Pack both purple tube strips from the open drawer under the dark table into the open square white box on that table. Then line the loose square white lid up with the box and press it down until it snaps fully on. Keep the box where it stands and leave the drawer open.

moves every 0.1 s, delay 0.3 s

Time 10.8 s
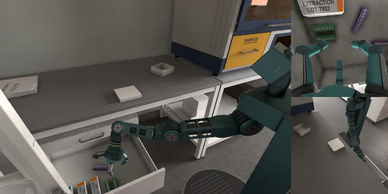C531 R456693387490599507518494598072t500456653i538522652m462522652e531636397

R500514500e500519501
R500510500e500515501
R500505500e500508500
hold
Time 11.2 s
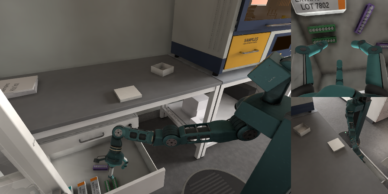C531 R456700387490599507518494598072t500456653i538522652m462522652e531644397

hold
hold
hold
R493497501498506502500
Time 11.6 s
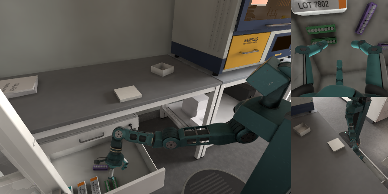C531 R456702387490599507517494598072t500456653i538522652m462522652e531648397

R485493501496513505500
R477491505495520509500
R472492508494525512500
R470497512492528514500
R470502513490528516500
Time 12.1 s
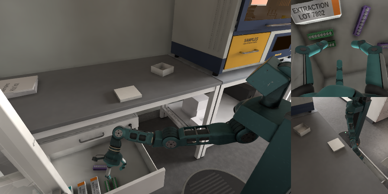C531 R452700387486599505529499596072t500456653i538522652m462522652e531648397

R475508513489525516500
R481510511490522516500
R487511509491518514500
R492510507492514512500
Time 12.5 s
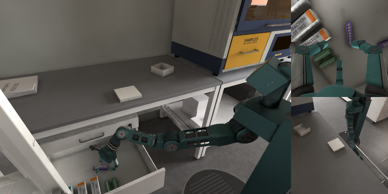C531 R439699392468595502562519576072t500456653i538522652m462522652e533656398

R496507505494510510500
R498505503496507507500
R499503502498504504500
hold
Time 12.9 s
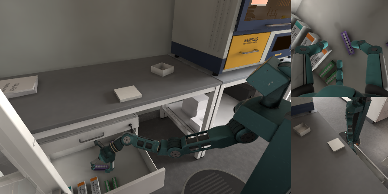C531 R433703395451587500573541555072t500456653i538522652m462522652e539668399

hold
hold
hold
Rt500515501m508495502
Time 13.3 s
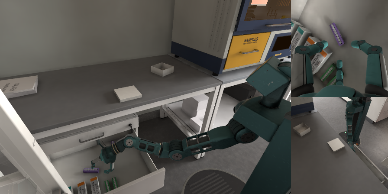C531 R433704396447585500573546550072t500456653i538522652m462522652e541673399

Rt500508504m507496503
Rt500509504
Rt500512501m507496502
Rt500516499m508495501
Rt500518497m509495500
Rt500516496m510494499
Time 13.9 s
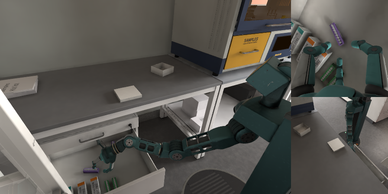C531 R433704396447585500573546551061t500465656i538522652m468518655e541673399

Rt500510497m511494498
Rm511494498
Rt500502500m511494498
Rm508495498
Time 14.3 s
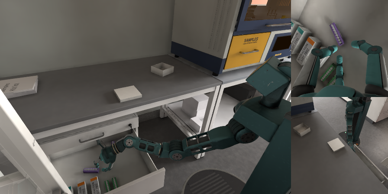C531 R433704396447585500573546551039t500487653i538522652m478513655e541673399

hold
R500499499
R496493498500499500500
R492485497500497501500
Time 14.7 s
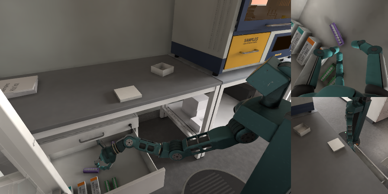C531 R433704396447585500573546551028t500490652i538522652m490506653e541673399

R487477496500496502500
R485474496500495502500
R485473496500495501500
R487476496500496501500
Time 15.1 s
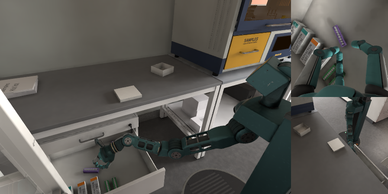C531 R431700395446584498571546552027t500490652i538522652m491505652e540670399

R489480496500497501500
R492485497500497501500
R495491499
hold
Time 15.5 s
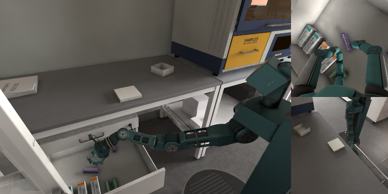C531 R425690393445583495567548557026t500490652i538522652m491505652e534658400

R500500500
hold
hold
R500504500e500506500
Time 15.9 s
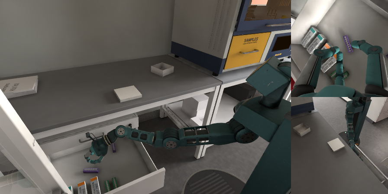C531 R423687393445583494566548558026t500490652i538522652m491505652e532652400

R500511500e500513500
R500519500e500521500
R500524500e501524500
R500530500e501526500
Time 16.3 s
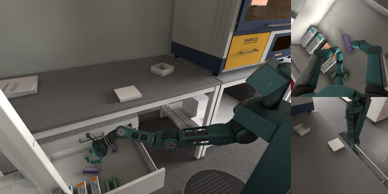C531 R423688392445583494566548558026t500490652i538522652m491505652e532653400

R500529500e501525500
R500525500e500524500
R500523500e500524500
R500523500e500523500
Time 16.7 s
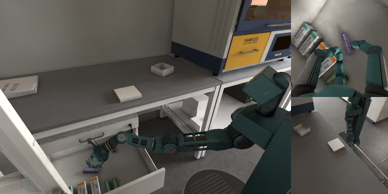C531 R423699392445583494566548558026t500490652i538522652m491505652e532662400

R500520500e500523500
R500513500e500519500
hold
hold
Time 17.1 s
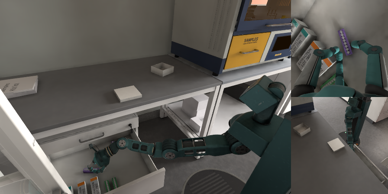C531 R423709392445583494566548558026t500490652i538522652m491505652e532673400

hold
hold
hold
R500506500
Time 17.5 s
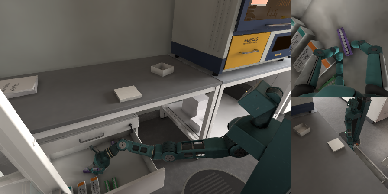C531 R423711392445583494566548558026t500490652i538522652m491505652e532677400

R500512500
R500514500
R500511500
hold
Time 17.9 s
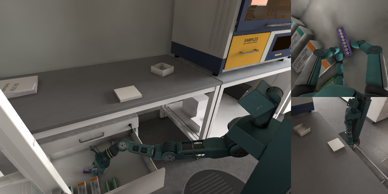C531 R423713392445583494566548558026t500490652i538522652m491505652e532677400

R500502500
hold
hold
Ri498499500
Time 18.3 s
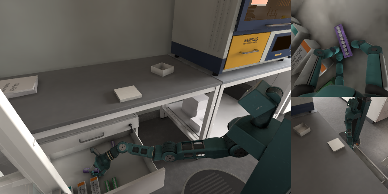C531 R423717392445583494566548558026t500490652i538522652m491505652e532678400

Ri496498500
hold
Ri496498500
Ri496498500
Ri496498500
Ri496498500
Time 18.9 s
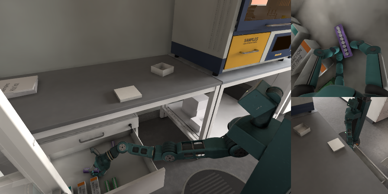C531 R423717392445583494566548558024t500490652i535520652m491505652e532678400

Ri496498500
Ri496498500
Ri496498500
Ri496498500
